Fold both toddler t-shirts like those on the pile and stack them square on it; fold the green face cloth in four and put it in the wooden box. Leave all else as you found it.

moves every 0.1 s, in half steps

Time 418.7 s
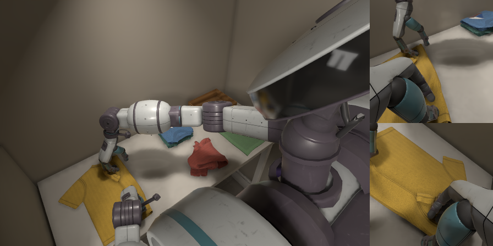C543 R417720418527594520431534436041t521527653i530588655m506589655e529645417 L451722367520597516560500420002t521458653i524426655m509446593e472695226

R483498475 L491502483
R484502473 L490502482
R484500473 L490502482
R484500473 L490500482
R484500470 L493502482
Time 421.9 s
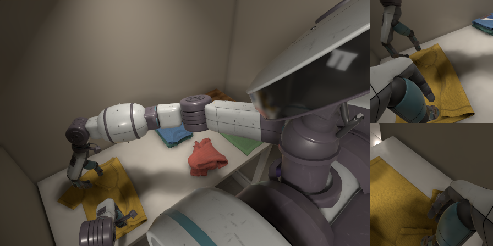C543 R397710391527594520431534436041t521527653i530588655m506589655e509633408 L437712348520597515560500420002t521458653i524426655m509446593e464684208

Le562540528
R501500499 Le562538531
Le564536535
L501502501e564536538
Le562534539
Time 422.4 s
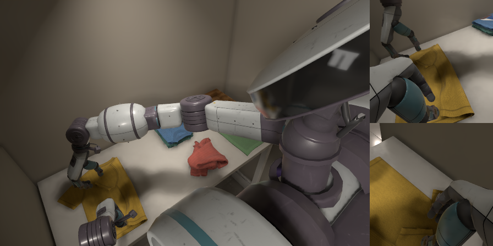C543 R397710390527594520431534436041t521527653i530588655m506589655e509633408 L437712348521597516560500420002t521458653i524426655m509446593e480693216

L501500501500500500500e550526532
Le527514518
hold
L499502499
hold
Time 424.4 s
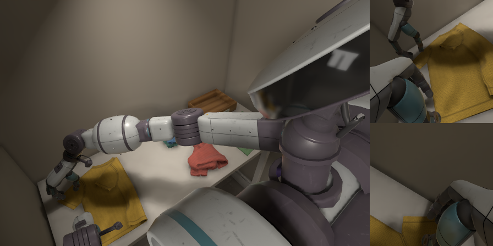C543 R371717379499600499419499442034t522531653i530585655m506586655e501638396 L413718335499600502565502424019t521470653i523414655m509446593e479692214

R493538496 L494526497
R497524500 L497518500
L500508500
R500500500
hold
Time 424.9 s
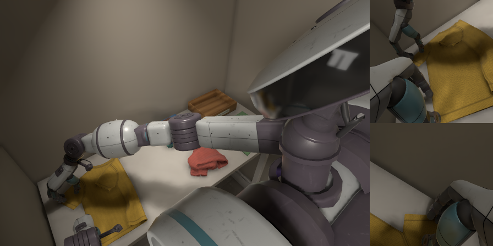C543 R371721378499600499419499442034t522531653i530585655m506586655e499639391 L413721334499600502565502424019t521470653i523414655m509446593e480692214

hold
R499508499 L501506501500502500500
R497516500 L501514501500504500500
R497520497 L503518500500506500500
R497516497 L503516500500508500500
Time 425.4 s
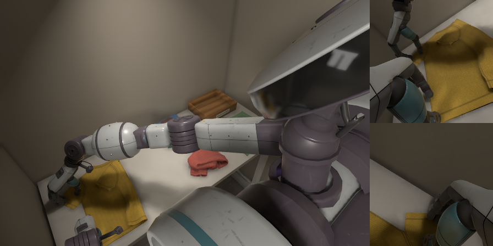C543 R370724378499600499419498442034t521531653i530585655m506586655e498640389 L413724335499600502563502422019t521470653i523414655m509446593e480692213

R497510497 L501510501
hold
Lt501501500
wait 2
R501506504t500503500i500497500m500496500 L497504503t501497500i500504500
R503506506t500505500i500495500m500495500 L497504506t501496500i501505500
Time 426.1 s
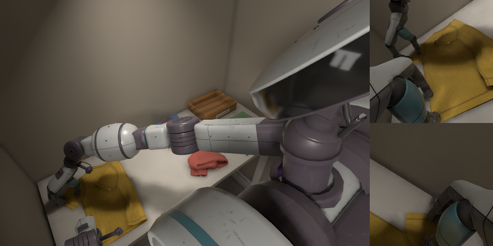C543 R370724378499600499419499442034t521530653i530585655m506585655e497640388 L413724335499600502561502421019t521470653i523415655m509446593e479691213

R506506506m500495500 L496504507i501505500
R506506506t500504500i500495500m500495500 L496504507t501496500i501506500
R506506506t500504500i500495500m500495500 L494502506i500505500
R504506507t500503500i500495500m500495500 L493502507t500497500i500505500
R506506506t500503500i500495500m500495500 L493504507t500496500i500506500
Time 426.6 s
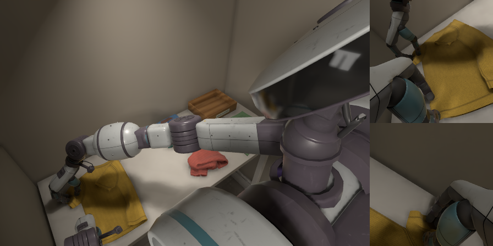C543 R372724379499600499419499442019t521537653i530577655m506577655e499641390 L413724336499600502561502421011t521465653i523423655m509446593e478692214

R506506506t500503500i500495500m500495500 L494502509i501505500
R506506506t500503500i500495500m500495500 L496502507t501496500i501505500
R507506507t500503501i500495500m500495500 L494502506t501496500i501506500
R507506507t500503501i500494500m500495500 L494502506t500496500i500505500
R507504507t500503501i500494500m500495500 L494502506t500496500i501506500
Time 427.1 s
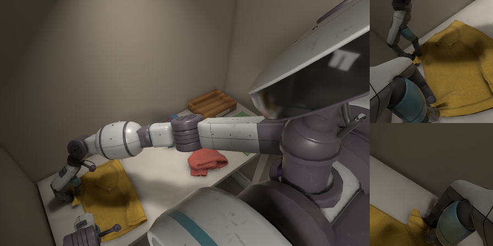C543 R373724380499600499419498442005t522543653i530569655m506569655e501641392 L411724338499600502561502421001t522460653i525431655m509446593e477692215

Rt500504500i500494500m500495500 Lt500496500i501506499
Rt500505500i500494499m500495500 Lt500495500i501506499
Rt500505500i500494499m500494500 Lt500495500i500505499
Rt500506500 Lt500495500
Rt500507498i500494498m500498499 Lt500494500
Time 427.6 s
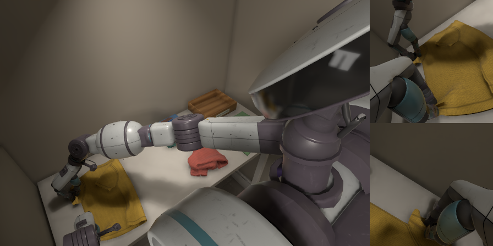C543 R373724380499600499419498442000t522546654i530565656m506562655e502642393 L411724338499600502561502421000t521456654i525437655m509446593e477692216

Rt501518494i499486495m501494497 Lt501494498i501506498
Rt502527490i499480492m501491495 Lt502484495i503515494m500500497
Rt503529489i498479491 Lt503475491i505524490m500501496
Lt503471489i505525488
R500502503499500501500i493486494 L501502501499500501500m500500496
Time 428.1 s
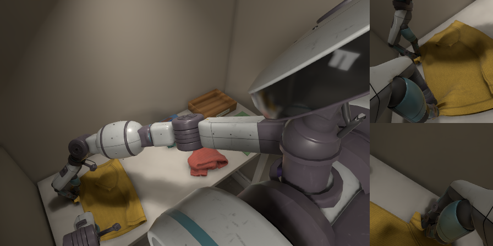C543 R373724380499600499419499442000t521549654i537558654m506561654e502642393 L411724338499600502561502421000t521457654i526439654m509446589e477692216

R503484506497504506500t503527489e519498527 L503492503494500509500m500500496
R507466507494506509500e533490552 L506480506489500514500m500500496
R511454511493508510500e540480565 L510474507486502517500m500500496
R516458510492508509500i494486493 L514476508486502517500m500500496
R517464508492508509500 L513480507486502517500m500500496
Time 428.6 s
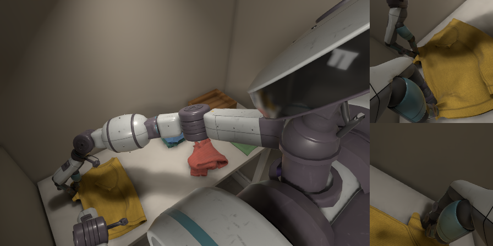C543 R375717382493600495416492446000t520549654i534560654m506561654e509639404 L412720339488599494560502420000t521456654i525438654m509446583e476693218

R516466510493508510500 L513482507486502517500m500500497
R517476511493508510500i496483493 L513486507485502518500m500499497
R520480514490508510500 L516488510485502518500
R524482515490508510500 L516490510486502520500m500498499
R527482518490510510500 L517492508486502520500m500499499
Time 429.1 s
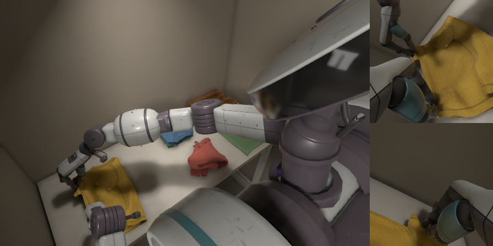C543 R379710385484598490414481453000t520549654i532561654m505561655e520641414 L415716341472594482559502419000t521456654i525438654m509445579e475695223

R528484517490510510500 L518492510486502520500
R528486520489510511500e552514529 L520492511486502520500
R530490521489508511500e552516527 L520494511486502520500
R530490521489510509500 L520496511486500520500
R530496518489510509500 L518498513485500518500
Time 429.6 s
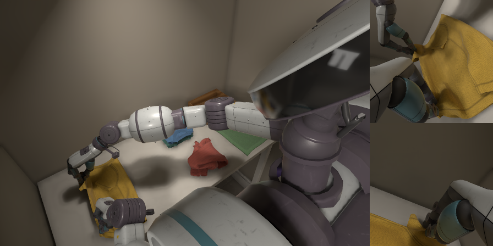C543 R386706389474595483412470463000t520549654i532561654m505561655e533644421 L419713343456585472557503418000t521456654i525438654m509444578e476697228

R528496517490510510500e554538508 L517500511485502518500
R528502517489508511500e552544501 L518502510486502520500
R526506517489508511500 L520506508486502520500
R523506517489508511500 L517506511486502520500
R526512517487508510500 L516510510485502518500
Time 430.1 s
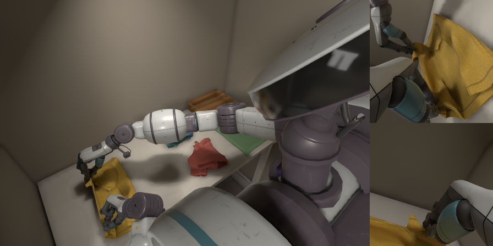C543 R392706393464590477413459473000t520549654i532561654m505561655e546653422 L423713345442573463556502417000t521456654i525438654m509444578e477699233

R526518517487506510500 L517514508485500518500
R524522518489506511500 L517514508485500518500
R524524515489508511500 L516516510486502520500
R524528513487508510500 L516518510486502520500
R523530514487508510500 L517522508486502520500
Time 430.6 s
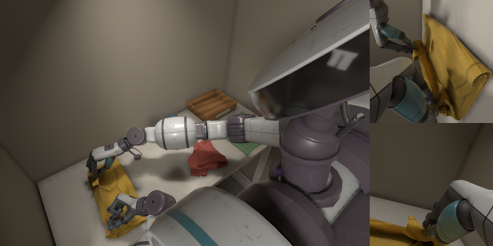C543 R398710397455584470416449483000t520549654i532561654m505561655e556664418 L426716347431557455555501416000t521456654i525438654m509444578e479700237

R523534514487508510500 L517522508485500518500e501504516
R523538514489508511500 L516526507485500518500
R521536513489506511500 L513524507487502518500
R513526507 L510518504
R504508501497502503500
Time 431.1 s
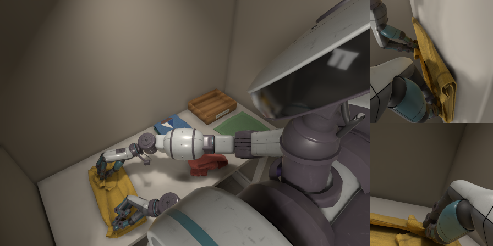C543 R403719400446577465420441493000t520549654i532561654m505561655e563677407 L430721349423541450554500416000t521456654i525438654m509444578e479701240

L500498500500500500500
hold
R500502500
hold
hold
R500500503
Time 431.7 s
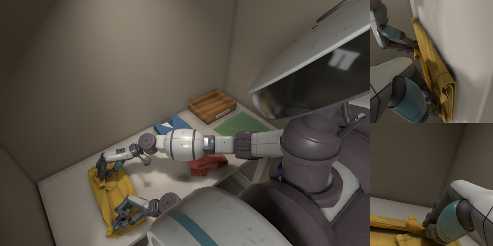C543 R403718400446577465420440493000t520549654i532561654m505561655e563677407 L430721349423541450554500416000t521456654i525438654m509444578e479701240

R500498503
hold
hold
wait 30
R503502503 L510504504
R506504503 L520508508
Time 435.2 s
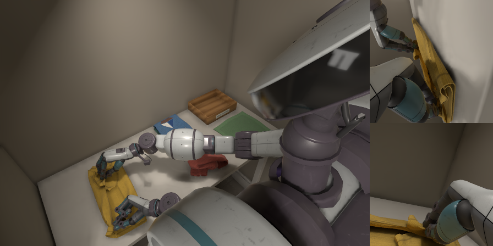C543 R403718400446577465420440493000t520549654i532561654m505561655e563676407 L431721349423541450554500416000t521456654i525438654m509444578e480701240

L517508508
L507502504
hold
hold
hold
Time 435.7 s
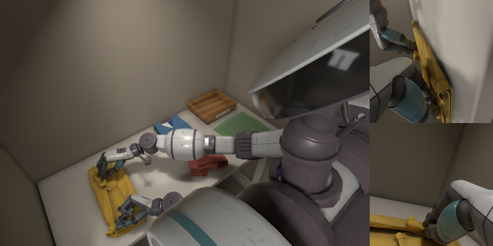C543 R403718400446577465420440493000t520549654i532561654m505561655e563677407 L432722350423541450554500416000t521456654i525438654m509444578e481702241

hold
R501498501
R501496501t503521492i497488495m501495497e501494510 Lt503476491i504520491m500500502
R501496501t502506497i498501499m500505499 Lt501489496i501504497m500501507
R501494501t501492499i498513500m500510498 Lt500501499i498487501m500502510
R503494503t501488500i499516501m500512500 L500500500t500505500i498486501m500500508
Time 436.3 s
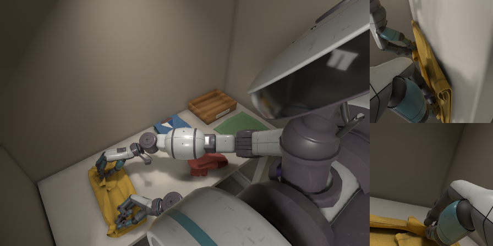C543 R404717401446577465420440493001t520547652i531568654m506568653e564676409 L432722350423541450554500416000t521454653i525432654m509446587e481702241

R503494503t502487501i498518501m500515501 Lt500507500i498486500m500500508
Rt501493501i499509500m500509502 Li499494500m500500503
Rt500498500i500502499 Lt501502500i500499500m500500503
Ri500498499
Rt500501500m500499500
Ri500499500 Lt500499500
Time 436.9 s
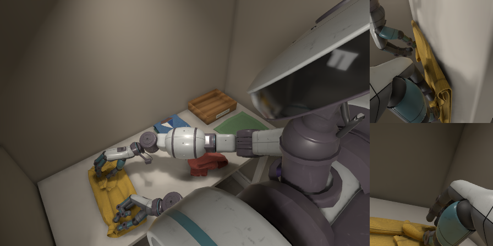C543 R404717401446577465420440493021t521537653i530579654m506579655e564676409 L432722350423541450554500416006t522461653i524423655m509446592e481702241

R503490503504500496500 L507492504503500494500
R510472507511498486500 L518476513510500484500
R511458508517496480500 L524464515515500476500
R510462507517494477500 L518464513518500473500
R503478500515494476500 L508470503520498472500e507502499
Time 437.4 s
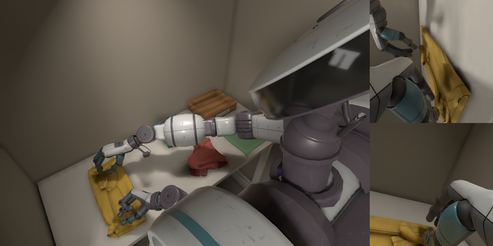C543 R407711402458586473413453485020t521538653i530578654m506578655e564661423 L437716353431557456554500416005t522460653i524423655m509446592e484703242

R494478497515496476500 L499472499520498472500
R490480496515498476500e458418543 L492472497518498473500
R489482494515498476500e453428530 L489476494518498473500
R484484493515498476500 L487476493518498473500
R483488489515498476500 L482478490518498473500
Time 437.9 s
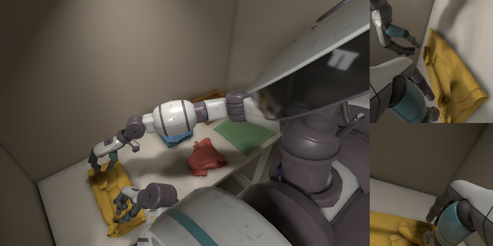C543 R405707402477596485406474479020t521538653i530578654m506578655e554643432 L435711352448578466555500417005t522460653i524423655m509446592e485702241

R476488487515498476500 L474478486518498473500
R472490486515498476500 L469482483520498472500
R466494480517496474500 L463486478521498473500
R460496478517498477500 L456488473520498474500
R465494482513498482500 L462490476514498480500
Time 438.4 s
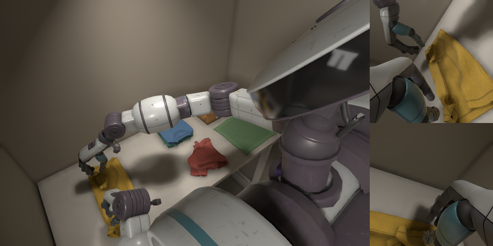C543 R398706398497600498403497475020t521538653i530578654m506578655e536634429 L427707347468593479557501418005t522460653i524423655m509446592e483701235

R480498489507500490500 L479494487508500489500
R496498499
L501500501
hold
hold
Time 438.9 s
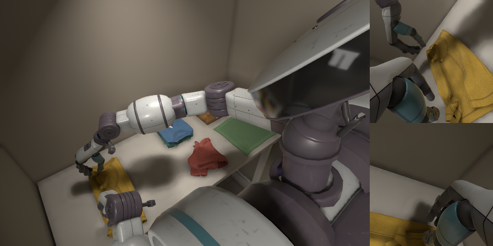C543 R397705398500600500403500475020t521538653i530578654m506578655e532632427 L426707347471594482557501418005t522460653i524423655m509446592e482700233

hold
R497502497
R500502497 L500500500
L500500500
hold
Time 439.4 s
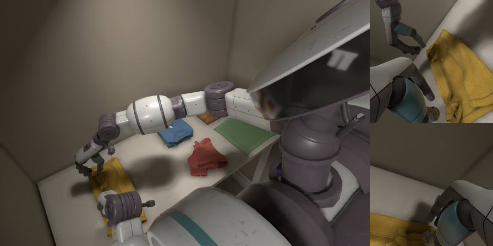C543 R397706397500600500403500475020t521538653i530578654m506578655e532632427 L426707346471594482557501418005t522460653i524423655m509446592e482700233

hold
R494506492507500487500 L480508486504500493500t500499500i500502500e489492480
R490512484514500477500 L462516473510500484500e486484463
R484518479520498472500 L452524466513500482500t500494498i501507498m500500498
R486524483520500472500 L459528470513500482500t500501500i500501500m500500501
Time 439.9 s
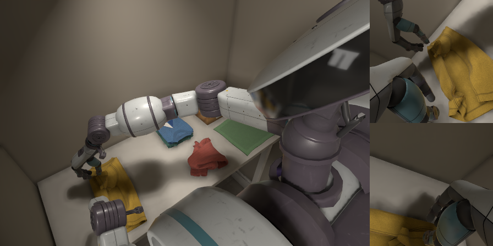C543 R395709395514599509405516475020t521538653i530578654m506578655e523628423 L419711342480597487557501418000t522457652i524428654m509445591e480698228

R493532487517500474500 L476534479511500483500t500497499i501504499m499500500
R497534494514500480500e449490463 L487536490510498487500t501494499i501507498m500500496
R500544500508500489500e469502472 L496544496506498491500t501490498i502510497m500501496
R501552501 L500548500t499503501i499495501m500500502
R501540501 L500532500t499506502
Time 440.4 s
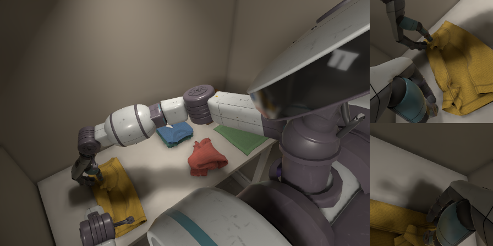C543 R396719395526595517407530477020t521538653i530578654m506578655e513628414 L417721340489599492557500418000t522454652i525430653m509446591e483697223

R500514500
L500500500
hold
hold
hold
hold
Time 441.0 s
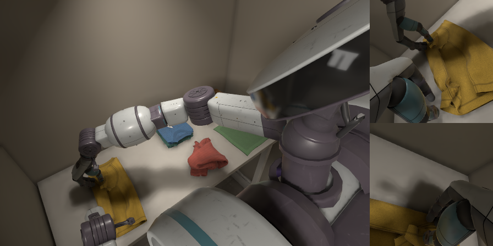C543 R395720395526595517407529477020t521538653i530578654m506578655e513629414 L417722340489599492557500418002t521458653i524426655m508445593e484697223

R501500501 L501498501
hold
hold
hold
R510500504 L509500506
R520500508 L518500510
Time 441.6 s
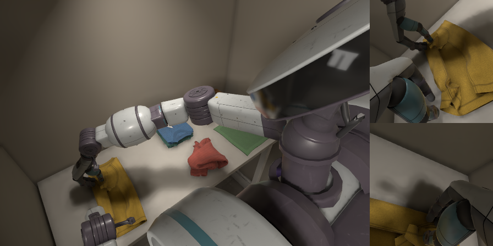C543 R396720395526595517407529477020t521538653i530578654m506578655e513629415 L418721341489599492557500418002t521458653i524426655m508445593e484697223

R528500511 L526500514
R528500511 L527500513
R528500508 L526500511
R528502508 L524500510
R530500507 L526500511
